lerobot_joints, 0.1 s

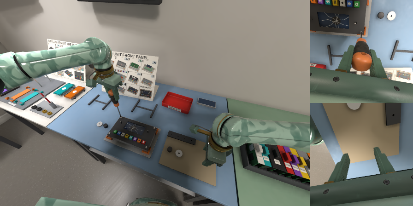R joints 79 51 -97 134 100 -101 41, 316 -185 96, -1 0 -100, 97 -25 -1, 52. L joints 99 45 -93 94 127 -109 61, 509 243 211, -1 1 -100, 39 92 0, 31. Torso joints 356. Base. Camera 139 8 573, 69 7 -72, 10 -100 0
{"right_j1.pos": 79.3, "right_j2.pos": 50.8, "right_j3.pos": -97.1, "right_j4.pos": 134.1, "right_j5.pos": 99.9, "right_j6.pos": -100.7, "right_j7.pos": 40.9, "right_grip.pos": 47, "left_j1.pos": 98.6, "left_j2.pos": 44.5, "left_j3.pos": -92.9, "left_j4.pos": 93.7, "left_j5.pos": 126.8, "left_j6.pos": -108.9, "left_j7.pos": 60.8, "left_grip.pos": 28, "t1.pos": 355.8, "forward.pos": 0.0, "left.pos": 0.0, "turn_left.pos": 0.0}

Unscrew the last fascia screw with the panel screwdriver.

{"right_j1.pos": 79.4, "right_j2.pos": 50.8, "right_j3.pos": -97.0, "right_j4.pos": 133.9, "right_j5.pos": 100.0, "right_j6.pos": -100.7, "right_j7.pos": 40.7, "right_grip.pos": 47, "left_j1.pos": 101.7, "left_j2.pos": 44.7, "left_j3.pos": -97.7, "left_j4.pos": 94.2, "left_j5.pos": 126.2, "left_j6.pos": -103.9, "left_j7.pos": 87.8, "left_grip.pos": 0, "t1.pos": 355.6, "forward.pos": 0.1, "left.pos": 0.1, "turn_left.pos": 0.0}
